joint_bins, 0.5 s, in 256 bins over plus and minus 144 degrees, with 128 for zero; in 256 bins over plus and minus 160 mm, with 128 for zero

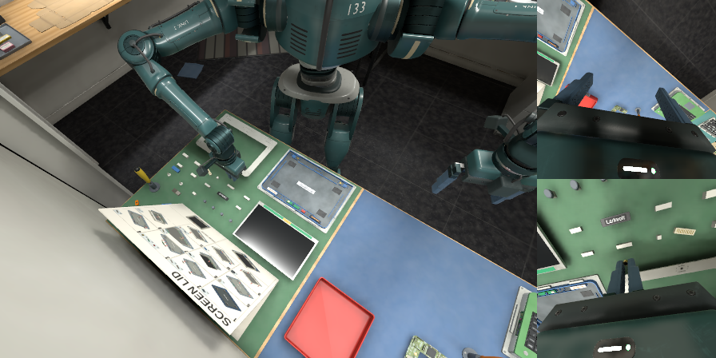R joints 84 51 -116 111 -106 63 88, 387 -228 52, 0 0 -100, -40 -92 0, 7. L joints 126 66 -123 102 -77 88 -149, 437 367 292, 0 1 -100, 0 100 1, 110. Torso joints 459. Base. Camera 755 20 802, -45 -15 -88, -23 97 -4

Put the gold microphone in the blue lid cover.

125 110 132 120 130 131 139 0 128 128 128 128 128 128 128 255 128 128 128 128
